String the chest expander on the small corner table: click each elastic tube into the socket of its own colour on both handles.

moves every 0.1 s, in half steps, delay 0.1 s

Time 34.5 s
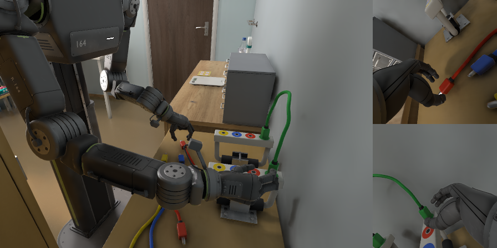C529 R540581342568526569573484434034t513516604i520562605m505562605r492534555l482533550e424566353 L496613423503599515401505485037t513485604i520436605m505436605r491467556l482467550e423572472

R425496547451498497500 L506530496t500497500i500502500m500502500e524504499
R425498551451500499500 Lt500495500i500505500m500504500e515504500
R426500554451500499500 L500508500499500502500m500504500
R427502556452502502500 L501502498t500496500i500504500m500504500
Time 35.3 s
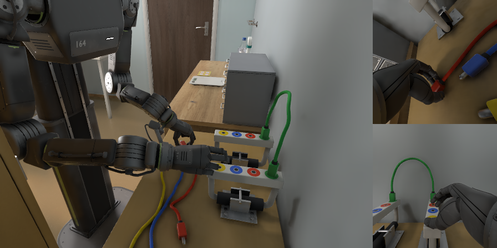C529 R516583355567559545573452452034t513516604i520562605m505562605r492534555l482533550e397572360 L497618421498599514401500485023t513478604i520443605m505443605r491467556l482467550e427573471

R426528502456506523500e438496531 L501486503495516496500t500496500i500505500m500504500e510502534
R433534483459506526500e449494518 L505474509492528492500t500501500i499500500m500504500e511500557
R440536467460506529500 L513464516491538490500m500504500
R449538455463504532500 L527460528489544489500t500496499i499503499m500501500
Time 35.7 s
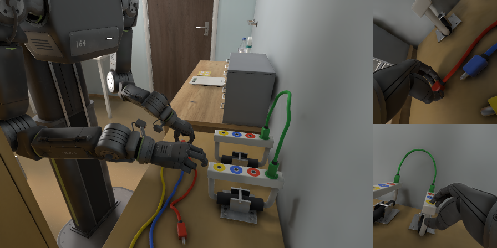C529 R504588356561575525578450461034t513516604i520562605m505562605r492534555l482533550e386572367 L498617421501599512400502492018t513477605i520446606m505447605r491467556l482467550e429573475

R457538448464504535500 L543464537487546488500t501486496i499507498m500503498r500499498l501500499
R463538442467502538500 L552472543488546487500t501479494i499510498m500506497r500500497l501500498
R469540440469502539500 L554482542488546487500t502479493i499511497m499509496
R470544442471500540500 L546490534490540487500r500500498l501500498
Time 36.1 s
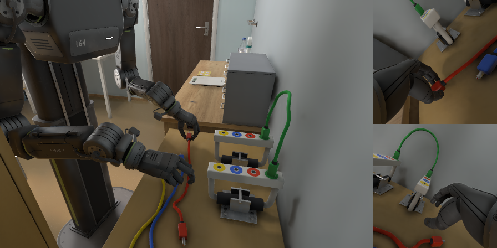C529 R496595347546588507585458469034t513516604i520562605m505562605r492534555l482533550e383571366 L504611426510599505402509517015t513475604i520447605m506448605r491466554l482467549e433572490

R473546446471500540500 L536496528491532490500i498511496r500500498l500500498
R477546456472498542500 L521498517494520493500r500500498
R483544467474496541500 Lr500500498l500500498
R489538480478496537500 L502498505498504499500
